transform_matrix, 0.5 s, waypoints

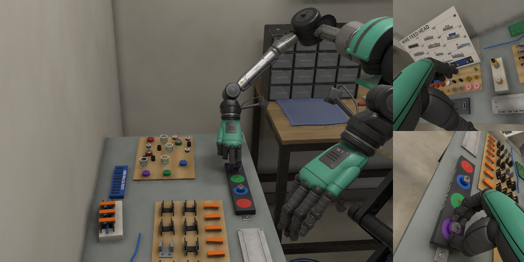R 354 -414 32, 0 0 -100, 49 87 -1, 17, tips 14 30 124, 24 63 125, 6 62 125, -10 43 56, -22 42 51. L 564 191 321, 0 0 -100, -100 0 0, 96, tips 15 12 123, 21 -106 124, 4 -106 125, -13 -107 122, -28 -104 102. Base. Camera 1029 693 827, -39 -79 -47, -90 44 0
right matrix: -0.869 0.494 -0.004 0.354 0.494 0.869 -0.004 -0.414 0.001 -0.006 -1.000 0.032; gripper: 0.017; thumb: 0.014 0.030 0.124; index: 0.024 0.063 0.125; middle: 0.006 0.062 0.125; ring: -0.010 0.043 0.056; little: -0.022 0.042 0.051
left matrix: -0.001 -1.000 -0.002 0.564 -1.000 0.001 -0.003 0.191 0.003 0.002 -1.000 0.321; gripper: 0.096; thumb: 0.015 0.012 0.123; index: 0.021 -0.106 0.124; middle: 0.004 -0.106 0.125; ring: -0.013 -0.107 0.122; little: -0.028 -0.104 0.102
base: 0.000 0.000 0.000

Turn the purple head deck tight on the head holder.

right matrix: -0.474 0.880 0.007 0.354 0.880 0.474 -0.004 -0.414 -0.007 0.004 -1.000 0.032; gripper: 0.002; thumb: 0.018 0.047 0.119; index: 0.022 0.054 0.122; middle: 0.006 0.055 0.122; ring: -0.011 0.042 0.056
left matrix: -0.001 -1.000 -0.002 0.564 -1.000 0.001 -0.002 0.192 0.002 0.002 -1.000 0.321
